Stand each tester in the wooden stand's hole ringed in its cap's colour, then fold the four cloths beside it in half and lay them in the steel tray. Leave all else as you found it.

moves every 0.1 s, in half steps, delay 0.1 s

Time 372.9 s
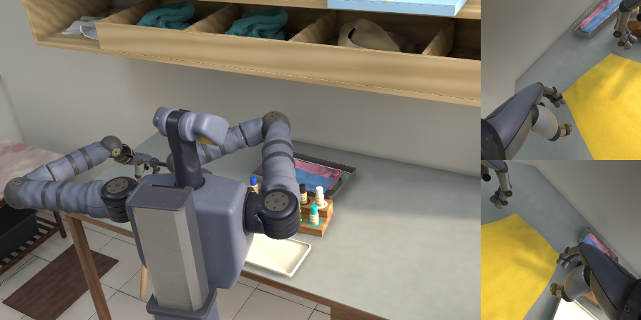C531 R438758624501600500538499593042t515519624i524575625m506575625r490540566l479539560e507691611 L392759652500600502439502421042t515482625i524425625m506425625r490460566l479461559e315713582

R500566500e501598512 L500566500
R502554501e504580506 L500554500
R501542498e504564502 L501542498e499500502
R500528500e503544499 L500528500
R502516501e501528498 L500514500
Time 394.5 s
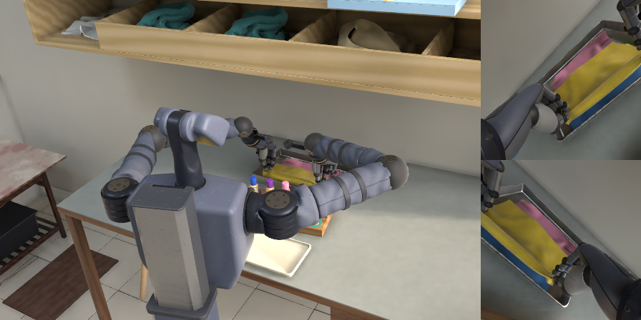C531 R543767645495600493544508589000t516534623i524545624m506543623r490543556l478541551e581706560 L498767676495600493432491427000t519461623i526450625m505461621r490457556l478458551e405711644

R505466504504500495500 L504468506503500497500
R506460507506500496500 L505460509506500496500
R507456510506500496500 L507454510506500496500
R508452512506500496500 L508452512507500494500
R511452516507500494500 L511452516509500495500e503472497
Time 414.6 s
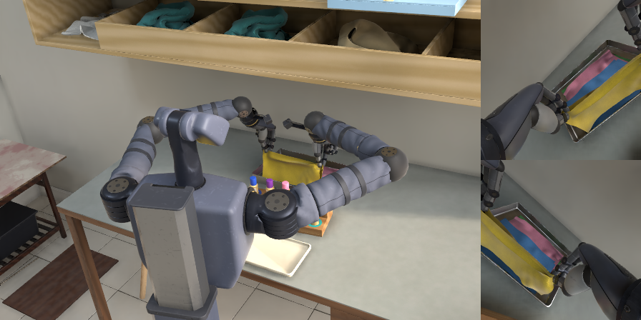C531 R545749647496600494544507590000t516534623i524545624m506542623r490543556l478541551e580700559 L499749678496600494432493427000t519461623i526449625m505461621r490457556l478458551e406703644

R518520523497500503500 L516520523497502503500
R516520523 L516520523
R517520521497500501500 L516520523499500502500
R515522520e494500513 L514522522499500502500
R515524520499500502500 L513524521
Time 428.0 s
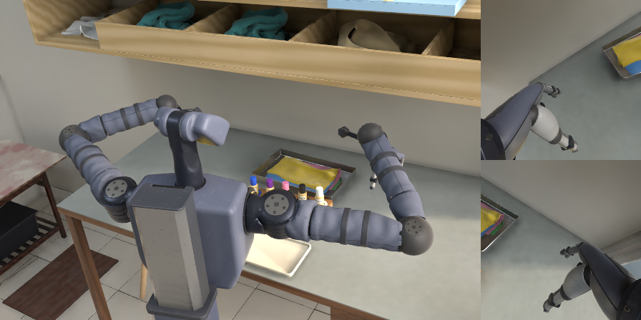C531 R585734596500600500568500573096t515488623i524604625m506606625r490540566l479539559e581715504 L432734677500600500468500405096t515512623i524394624m507393626r490459566l478461560e348696628

hold
hold
hold
hold
hold
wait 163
done
